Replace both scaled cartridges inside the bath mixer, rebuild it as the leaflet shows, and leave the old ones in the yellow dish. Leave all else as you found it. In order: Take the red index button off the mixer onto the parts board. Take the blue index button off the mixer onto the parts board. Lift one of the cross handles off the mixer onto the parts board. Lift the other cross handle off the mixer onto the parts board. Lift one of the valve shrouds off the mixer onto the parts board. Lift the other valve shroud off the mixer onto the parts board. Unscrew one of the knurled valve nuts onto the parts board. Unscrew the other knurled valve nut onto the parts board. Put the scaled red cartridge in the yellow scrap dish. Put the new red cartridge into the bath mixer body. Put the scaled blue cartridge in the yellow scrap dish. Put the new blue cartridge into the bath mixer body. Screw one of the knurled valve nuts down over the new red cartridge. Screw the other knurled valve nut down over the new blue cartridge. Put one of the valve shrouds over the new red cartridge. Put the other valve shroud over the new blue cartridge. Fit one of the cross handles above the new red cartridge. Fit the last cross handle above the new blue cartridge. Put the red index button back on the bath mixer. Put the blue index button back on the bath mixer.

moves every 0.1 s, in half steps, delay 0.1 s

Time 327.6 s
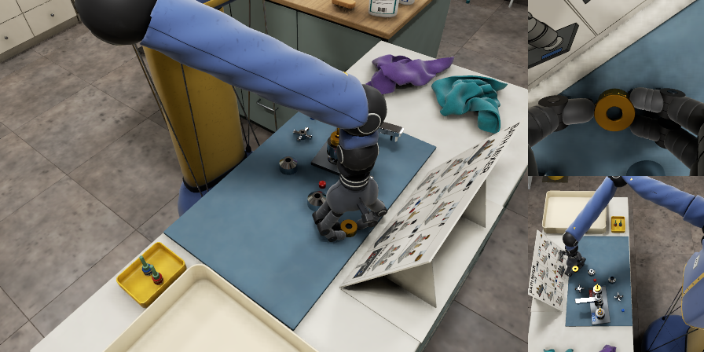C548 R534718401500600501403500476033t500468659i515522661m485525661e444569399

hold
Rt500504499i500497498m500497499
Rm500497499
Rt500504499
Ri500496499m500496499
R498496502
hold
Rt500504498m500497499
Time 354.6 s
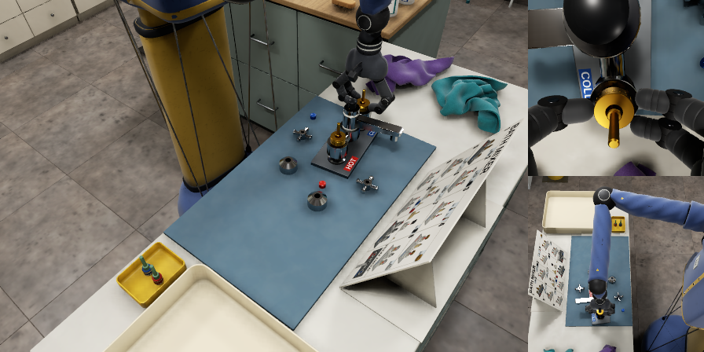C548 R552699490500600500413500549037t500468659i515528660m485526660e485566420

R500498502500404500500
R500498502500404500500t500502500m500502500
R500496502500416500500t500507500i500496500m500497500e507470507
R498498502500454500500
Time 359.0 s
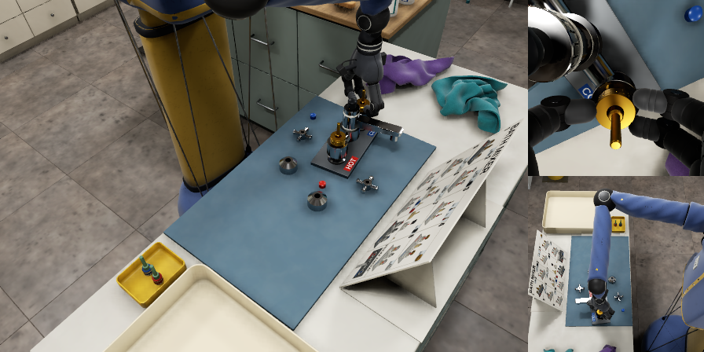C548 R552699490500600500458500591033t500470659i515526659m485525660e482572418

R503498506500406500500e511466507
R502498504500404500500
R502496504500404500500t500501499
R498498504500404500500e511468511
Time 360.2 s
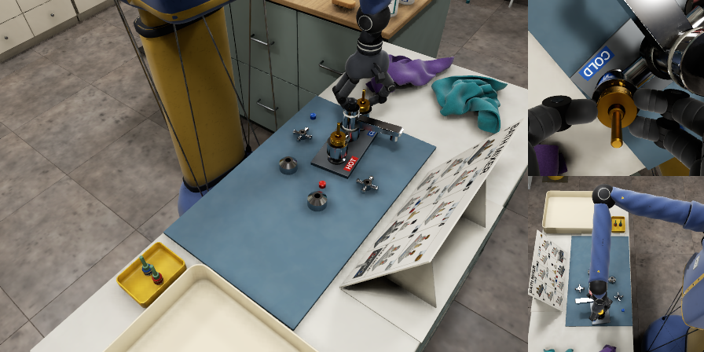C548 R552699490500600500401500484030t500472658i515525659m485524659e488559422

R498498502500596498500t500506498
R498498502500598500500e489536491
R498498502500598500500
R496498502500598500500
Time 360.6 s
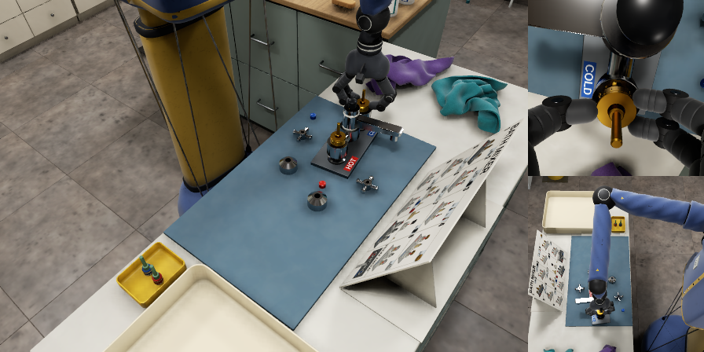C548 R553699490500600500415500552030t500471659i515525660m485523659e485565420

R496498502500598500500
R496500504498598500500e489532493
R496498504498576500500
R497500506500536500500
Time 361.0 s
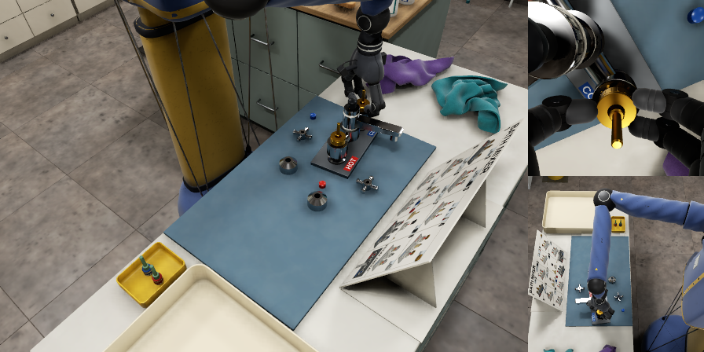C548 R553698490500600500469500595030t500471659i515524660m485523659e482572418

hold
R496498504
hold
R500498504
hold
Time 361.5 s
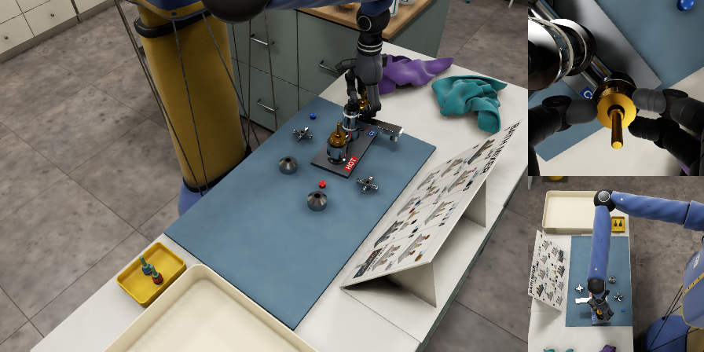C548 R553699490500600501478499597030t500471659i515524659m485523659e482574417

hold
hold
R500498502
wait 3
R498498504t500504498i500498499m500498499
R497498506498494500500t500501500i500499500m500499500
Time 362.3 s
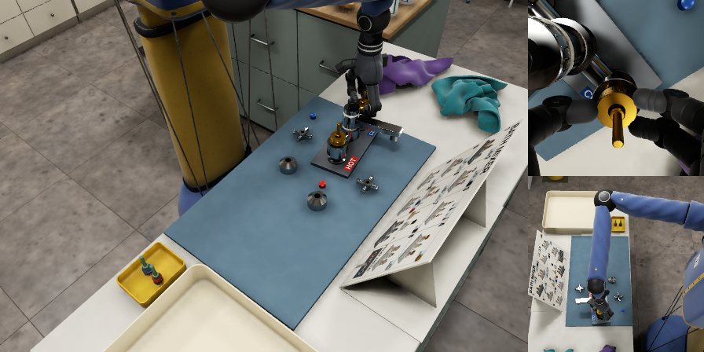C548 R553699490500600501478499597030t500472659i515525660m485523659e482574418

R495498507498460500500t500499500i500501500m500501500
R496498504500424500500t500498500i500503500m500503500
R498498504500408500500e509470505
R500498504500404500500
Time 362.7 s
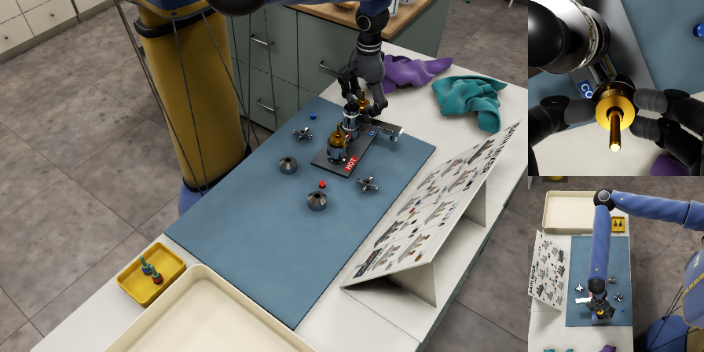C548 R552699490500600500443500582034t500469659i515526660m485525659e483572418

R502498504500404500500
R502498504500404500500
R500498502500404500500e511462509
R500496502500404500500
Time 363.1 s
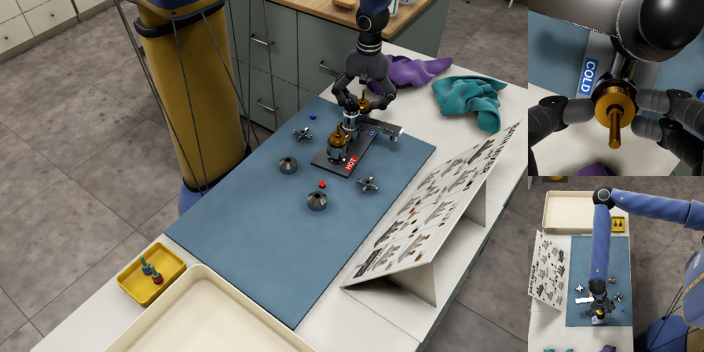C548 R552699490500600500403500523036t500469659i515528660m485526659e485565420

R500496504500416500500t500507500i500496501m500497501
R498498502500454500500
Rt500503499i500501500m500500501
Rt500504498i500499499m500499499
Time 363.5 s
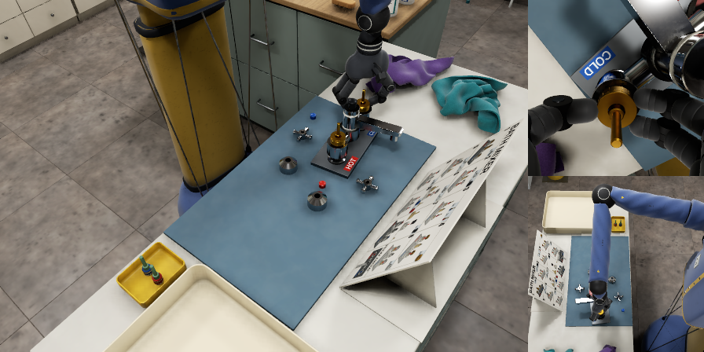C548 R552699490500600500403500475030t500472660i515525661m485524660e488558422

R498498502500514500500t500507497i500497498m500497498
R498498502500552500500t500509496i500494497m500495497
R498498502500584500500
R498500502500596500500t500510496i500494498m500495498e487536489
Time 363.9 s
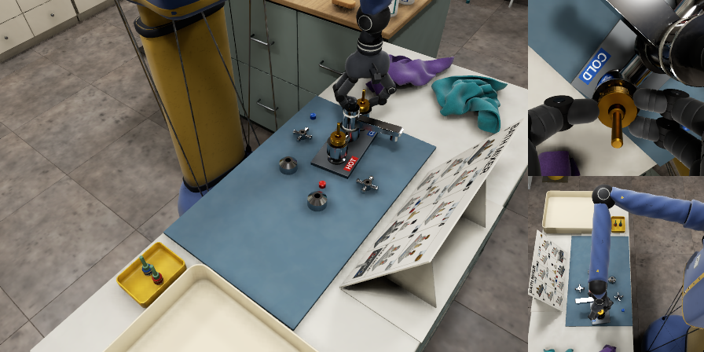C548 R553699490500600500400500500029t500473659i515525659m485524659e487560421

R496498502500600500500
R496498504498600500500
R496498504498598500500
R496500504500598500500t500509496e487534491
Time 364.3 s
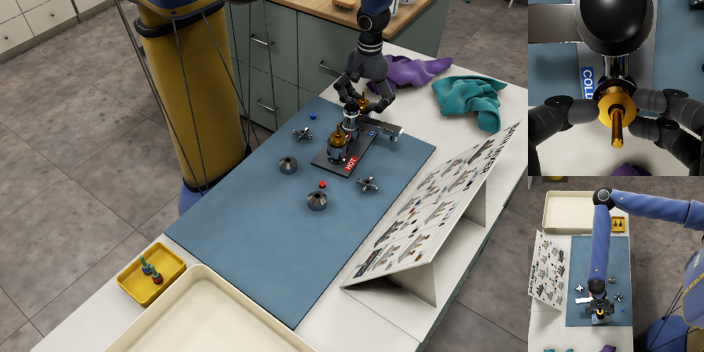C548 R553699490500600500425500566028t500473659i515525660m485523659e484567419

R496500504500598500500
R496500504498576500500t500505498i500497499m500498499
R496500504498538500500t500501500i500500501m500499500
R497500506500490500500t500498500i500502500m500502500
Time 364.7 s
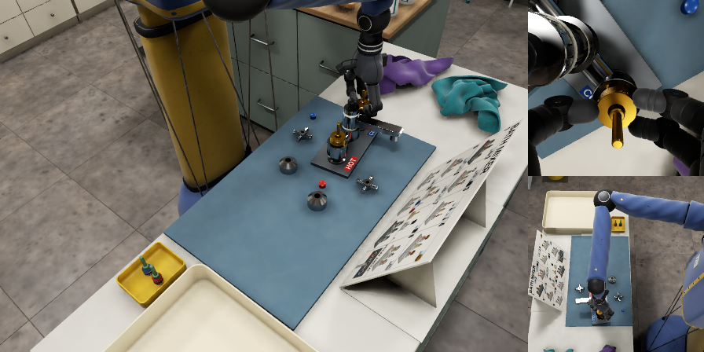C548 R553699490500600500476500597029t500473659i515525660m485523659e482574418

R497498506500442500500t500497500i500503500m500503500
R498498504500414500500e509472505
R500498504500406500500i500502500m500502500
R500498504500404500500
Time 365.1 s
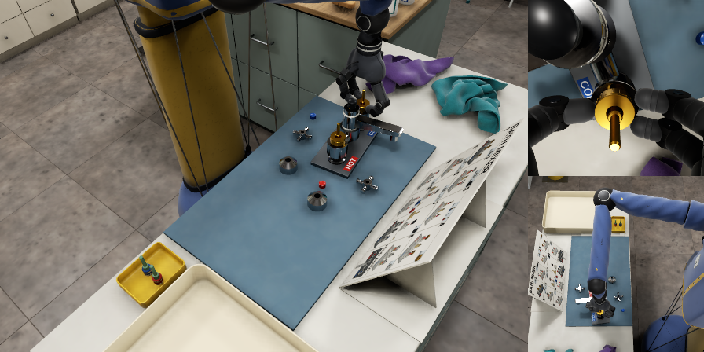C548 R552699490500600500436500576035t500469659i515527660m485526659e483571418

R500498502500404500500e511468509
R500498502500404500500
R500496504500404498500
R500496504500406500500t500504499i500498500m500499501
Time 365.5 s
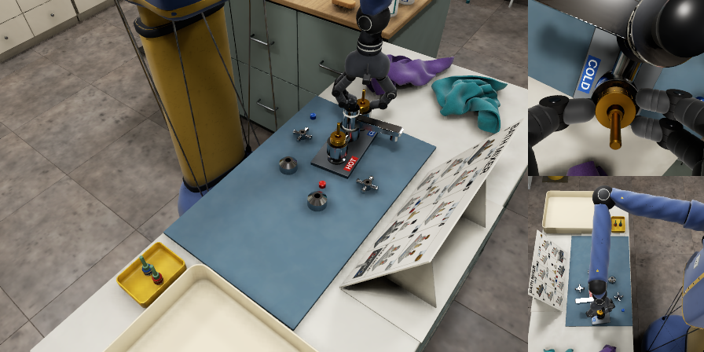C548 R552699490500600500401500514036t500469659i515528660m485527659e486563421

R500498502500434500500i500499500m500500501e509476509
R500500502500474500500t500505498i500498499m500498500
R498498502t500507497i500496498m500496498
Rt500509496i500494497m500494497
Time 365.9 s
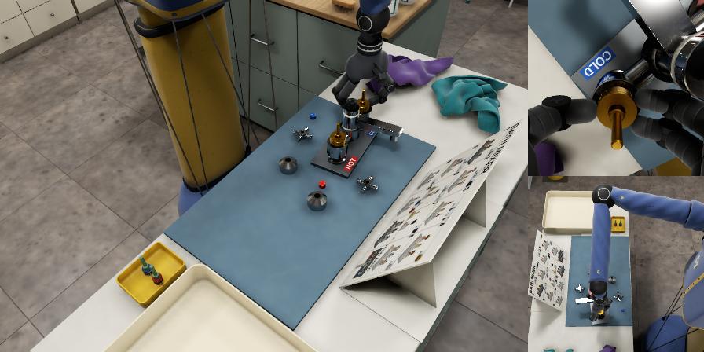C548 R553699490500600500403500475032t500471658i515526660m485526660e488558422

R498498502500532500500
R498498502500572500500t500509497i500495499
R496496502500594500500m500495499
R496498504500598500500
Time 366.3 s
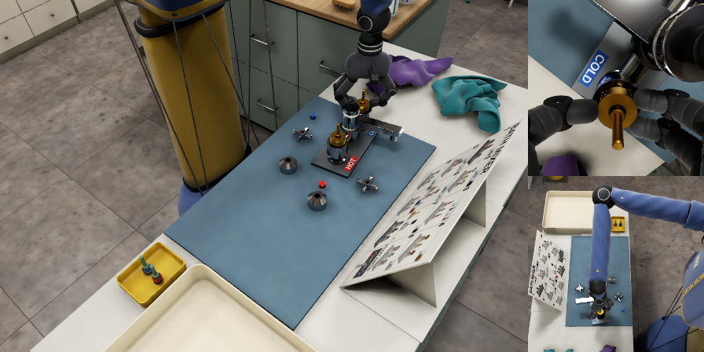C548 R553699490500600500400500509030t500472658i515525659m485524659e487561421

R496498504500598500500i500495498
R496498504498598500500
R496498504498598500500e491528495
R497498506500598500500
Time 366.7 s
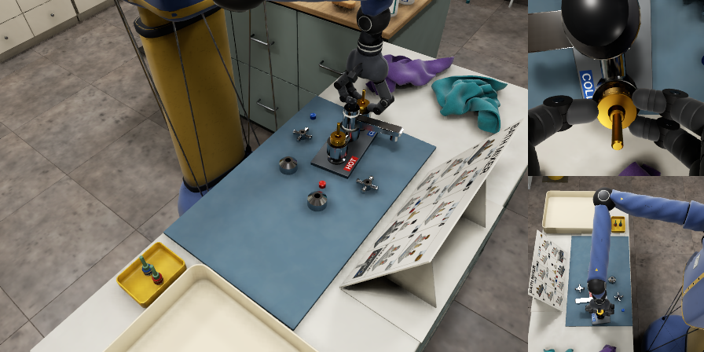C548 R553699490500600500431500573029t500472659i515524659m485524660e484570419

R499500506500592498500
R499500506498560500500
hold
R501502506500506500500
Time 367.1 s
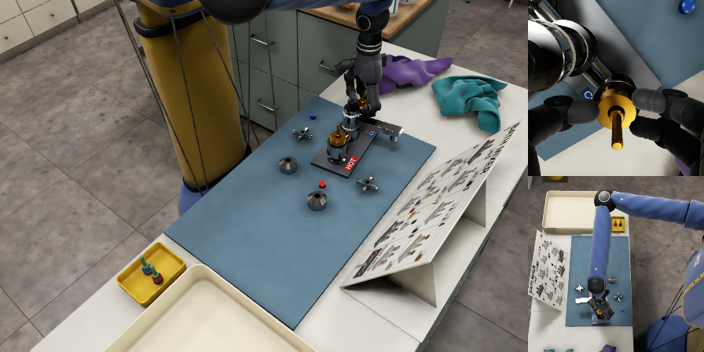C548 R552699490500600500477500597029t500473658i515524659m485525660e482574418

R500498504500500500500
hold
hold
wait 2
Rt500506497i500497499m500496498e504492502
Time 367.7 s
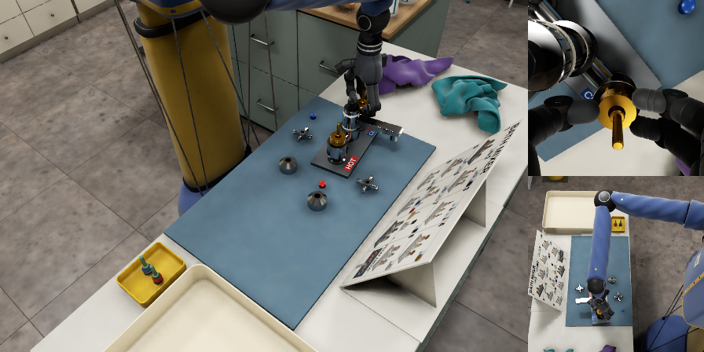C548 R552699490499600500476500597029t500473658i515524659m485525660e482575418

R500498504500494500500t500502500i500499500m500499500e504480502
R500498504500458500500t500499500i500501500m500501500e509474505
R502498504498422500500t500498500i500503500m500503500
R500500504498406500500t500498500i500503500
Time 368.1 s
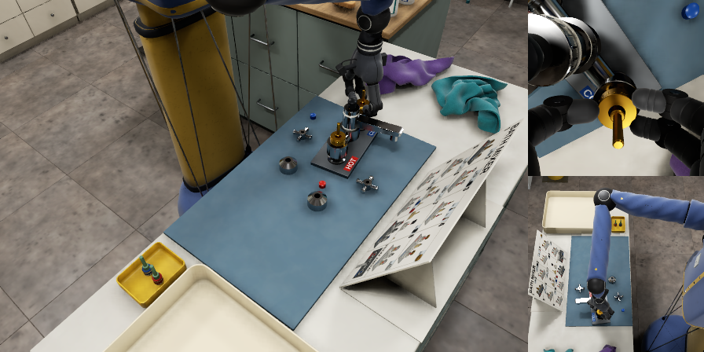C548 R552698490499600500463499593030t500472659i515524659m485525660e483570418

R500498504500402500500m500502500e509468505
R500496502500402500500
R500496502500402500500t500500499
R500496502500400500500t500500499e509462507
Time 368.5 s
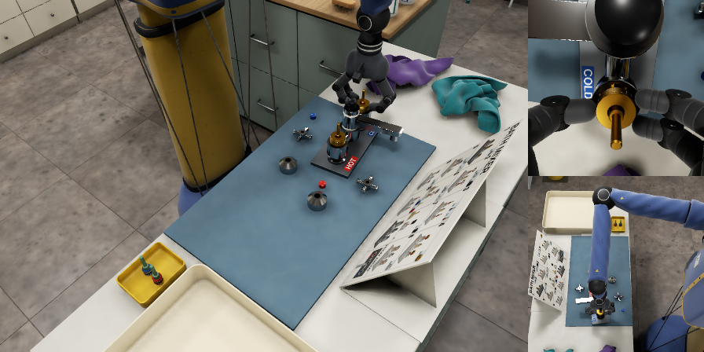C548 R552699490500600500411500545035t500470659i515527659m485528660e486563421

R500498504500400500500t500502499m500499500
R500498504500428500500
R500502504500470500500t500504499i500498500m500498499
R500502504t500507498i500496499m500496498
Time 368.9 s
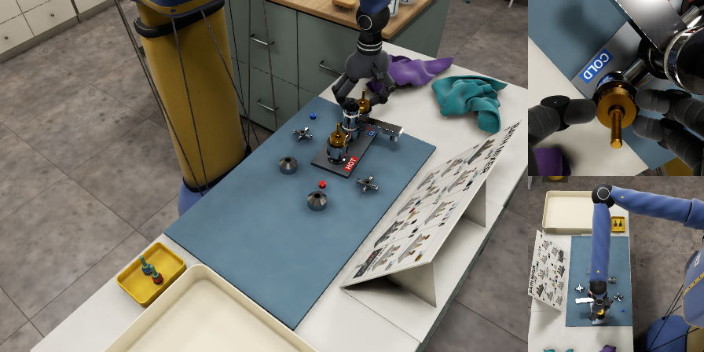C548 R552699490500600499402500479034t500470658i515527659m485527660e489556423

Rt500509497i500494498m500494498
R498498502500526500500
R498498502500566500500i500494498m500495498e489526489
R498498502500592500500t500508497
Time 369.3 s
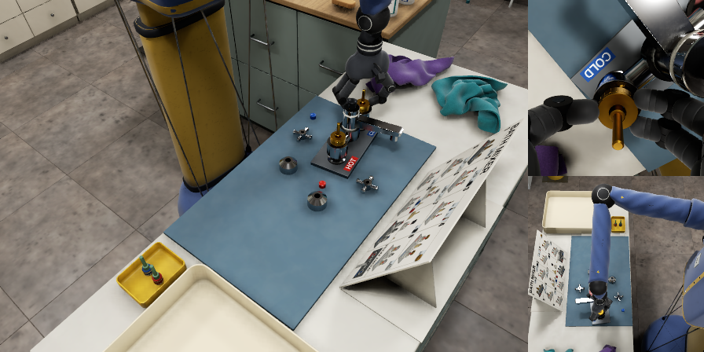C548 R553699490500600500401500483030t500473658i515525659m485525659e489557423

R498500502500600500500t500508497i500494498m500495498
R498500504500600500500e485540487
R499500506500598500500
R501500508500592500500
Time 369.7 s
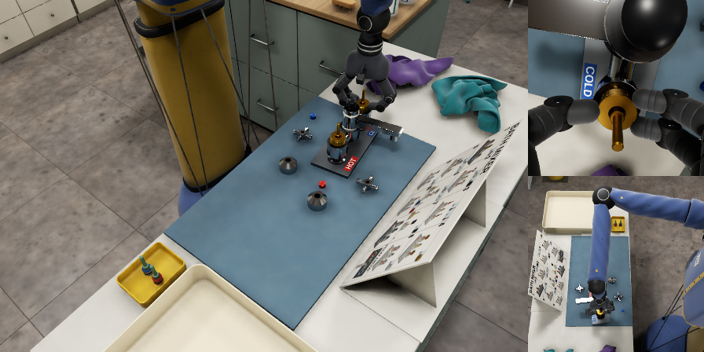C548 R552699489500600500414500551029t500473658i515524659m485526659e486564420

R501500508498570500500
R501500506498548500500
R501500508500538498500
R500498502500488500500
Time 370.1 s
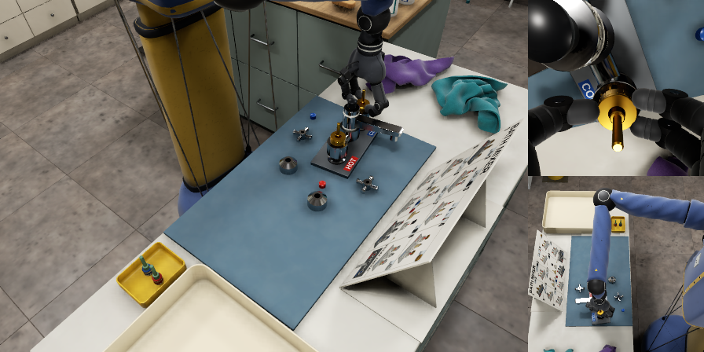C548 R552699490499600500450500587029t500473658i515524659m485525659e484570419

hold
hold
hold
hold
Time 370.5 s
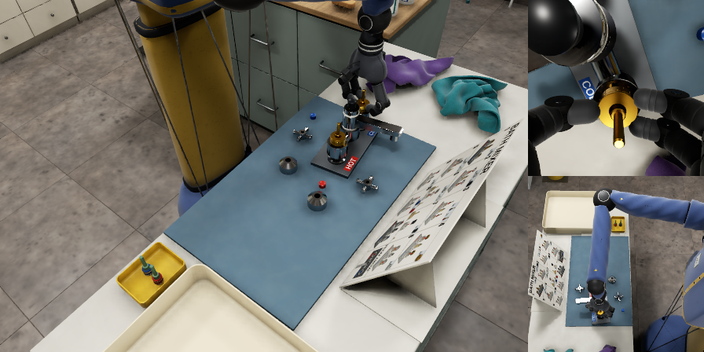C548 R553699490499600500446500584029t500473658i515525660m485524659e484570419

Rt500505498i500496499m500497499
Rt500501500i500499500m500499500
Rt500499500i500501500m500501500
Rt500497500i500503500m500503500
Rt500496500i500504500m500504500
Rt500496500i500504500m500504500
Rm500503500
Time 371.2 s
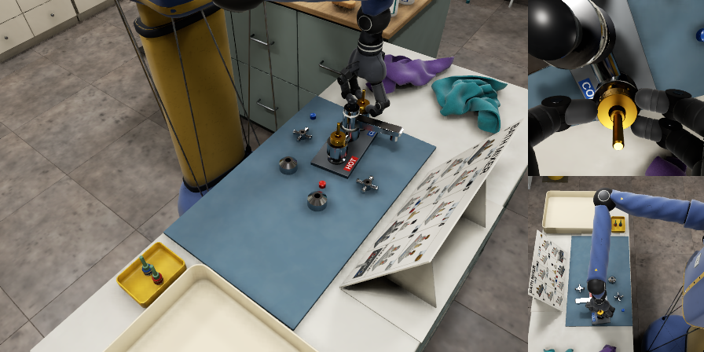C548 R552699489499600500446500584034t500470658i515528660m485527659e484570419

Rm500502500
Ri500501500m500502500
hold
R498488502t500496502i500506503m500506503
R494462499500496500500t500494504i500506504m500506504
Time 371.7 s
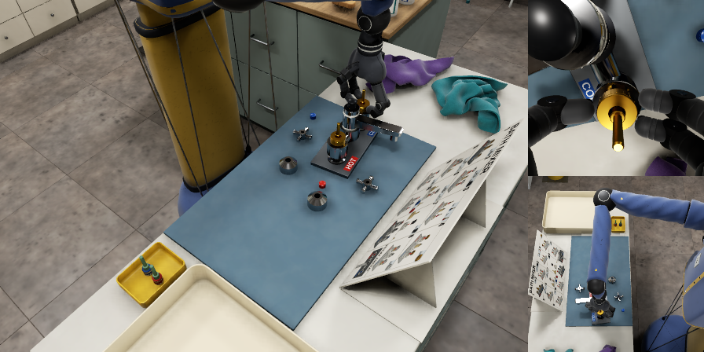C548 R552699489499600500446500584040t500468658i515531660m485530660e484570419

R485438493500490500500
R472422485500488500500e468436481
R460416476500486500500e453432474
R449420469500484500500m500501500
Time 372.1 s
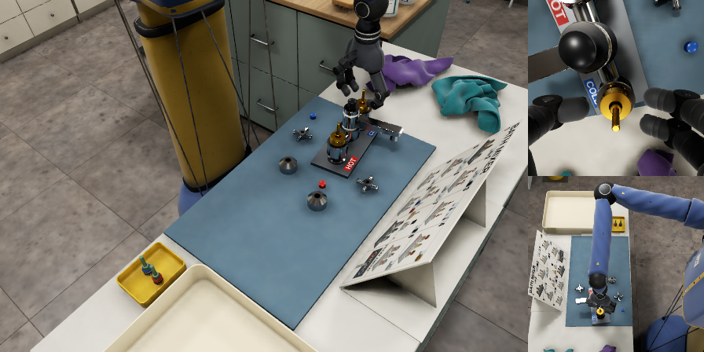C548 R549688487500600500441500581052t500462662i515536664m485536663e479561416

R438442462500484502500
R425476453500486502500
R419506449500486502500
R419526449500484502500e414510462
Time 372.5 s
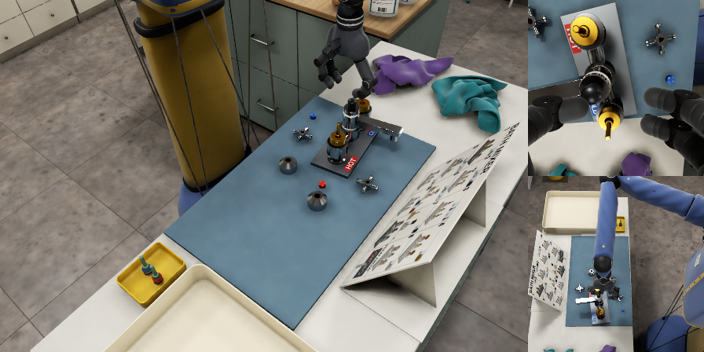C548 R536676478500600500432501573052t500462662i515536664m485537663e464551407

R421538449500484502500e416516466
R423544453500486500500e417524470
R426550457498486500500
R432558458498484500500
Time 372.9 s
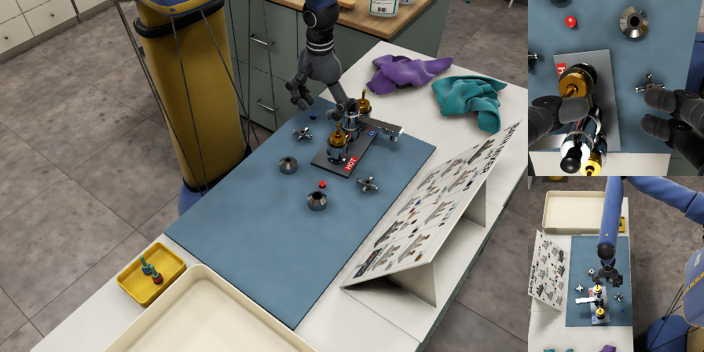C548 R518684466500600500424500565052t500462662i515536664m485537663e445554399

R438562462500484500500
R445558467500488500500
R455546474500490500500
R468534481498492500500
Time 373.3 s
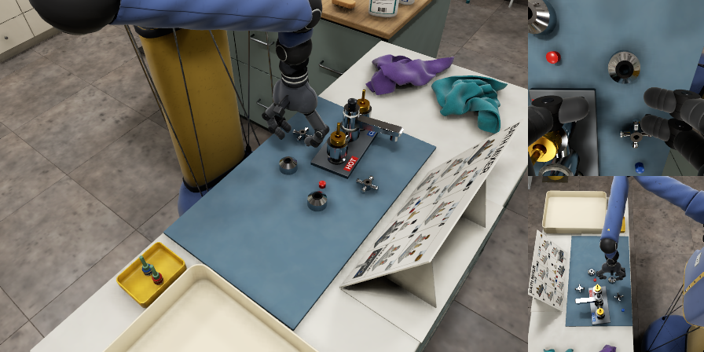C548 R505697457500600500417500556052t500462662i515536664m485537663e430563395

R479522488498494500500
hold
hold
hold
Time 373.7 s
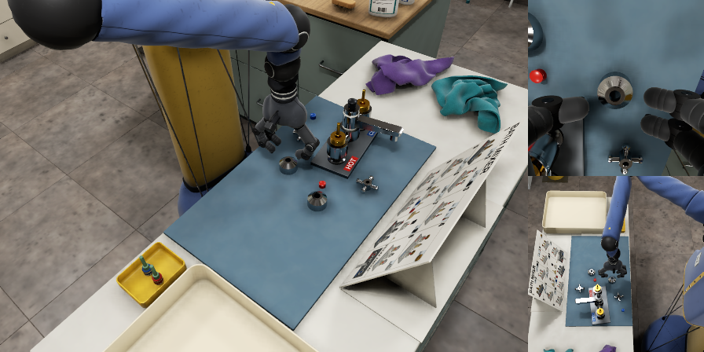C548 R500703453500600500415500552052t500462662i515536664m485537663e425567394

hold
R500522504
R500548504
R500558504
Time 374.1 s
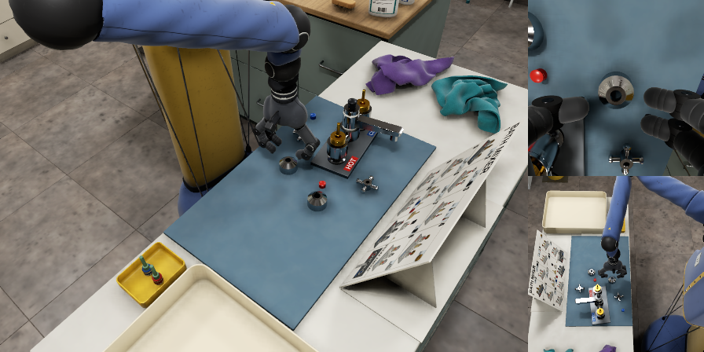C548 R500704453500600499415500552052t500462662i515536664m485537663e425568394

R500552502
R500540502500500500500
R498528504e500518502
R500512502
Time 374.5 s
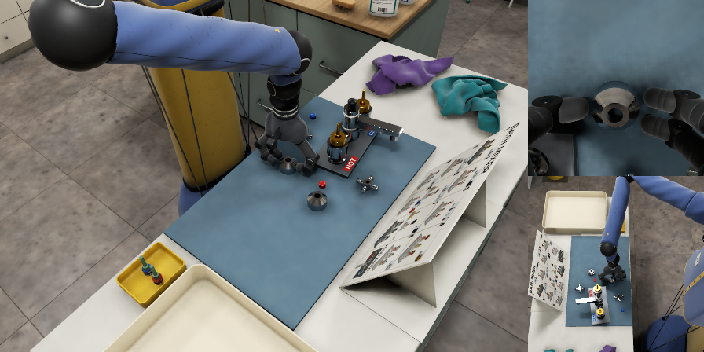C548 R500716453500600500415500552052t500462662i515536664m485537663e427577395

R500502502500502500500
hold
Ri500501500
Rt500504498i500496497m500496497
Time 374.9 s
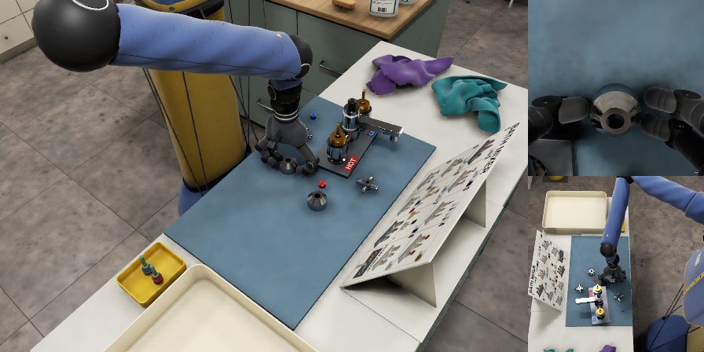C548 R500718453500600500415500553052t500462662i515537664m485537663e427577395

Rt500505497m500495497
Ri500495497m500495497
Rt500499501i500497499m500496499
Rt500497502i500494499m500494499
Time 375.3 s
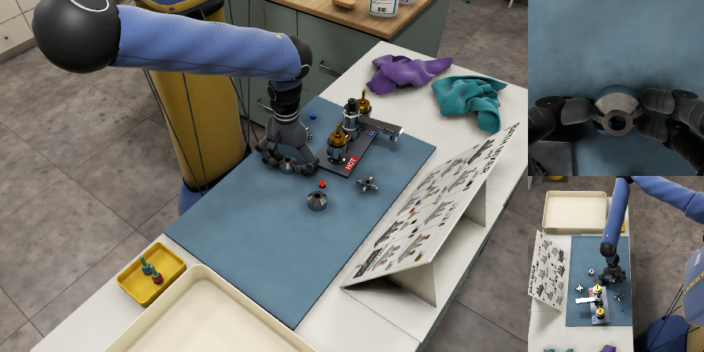C548 R500718453500600500415500553044t500466659i515532660m485532660e427577395

R500496504t500497502m500499500
Ri500495500m500501500
Ri500499500
Rt500503498m500498500
Rt500505497i500498499m500495499
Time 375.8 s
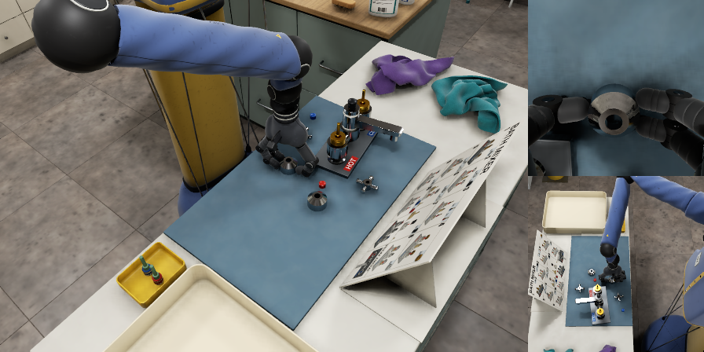C548 R500718453500600500415500553044t500462661i515528660m485531660e427577395

hold
R500498504500502500500i500497498
hold
Ri500497499
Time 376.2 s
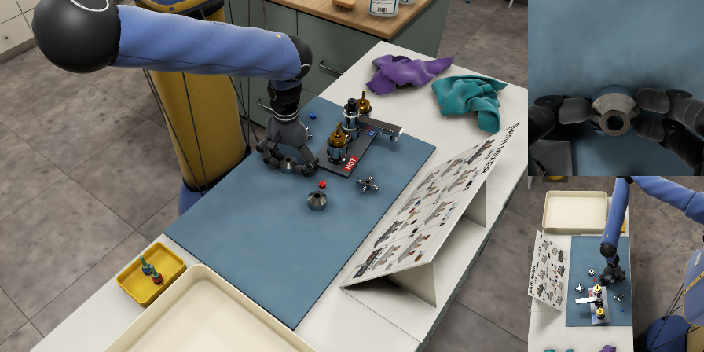C548 R500718453500600500416500553041t500465659i515528660m485529660e427577395

hold
Rm500497499
R502492502
R510470503
R523444506
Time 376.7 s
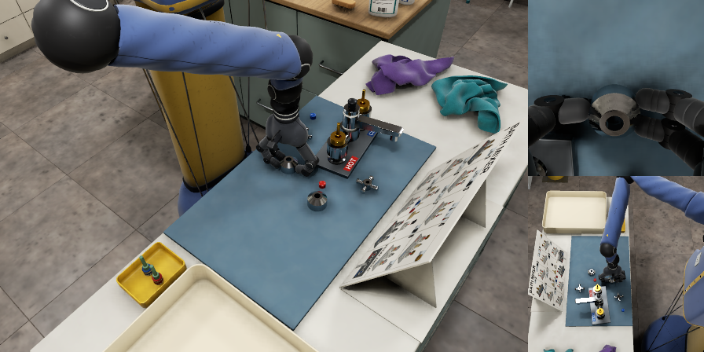C548 R501717453500600500416500554041t500465659i515527660m485529660e427577395

R541424508
R557412509500498500500e539444504
R563410510e543440508
R565410512e545442512
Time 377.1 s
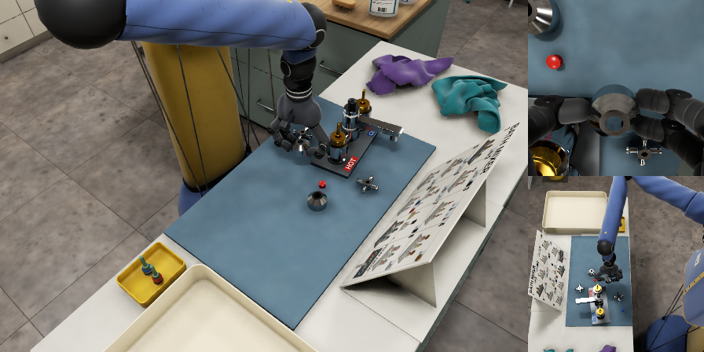C548 R512699455500600500415500553041t500464659i515527660m485529660e435565396

R567410510
R565418512
R561420510
R555432509
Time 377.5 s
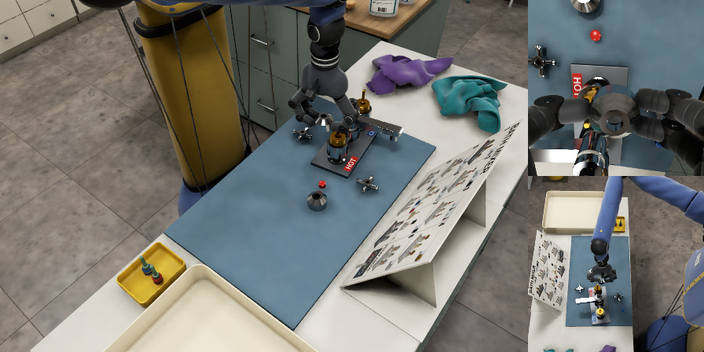C548 R524682457500600500415500553041t500464659i515527660m485529660e442555398

R543448508498498500500
R531464507e519476510
R516480504e509486505
Re498498498
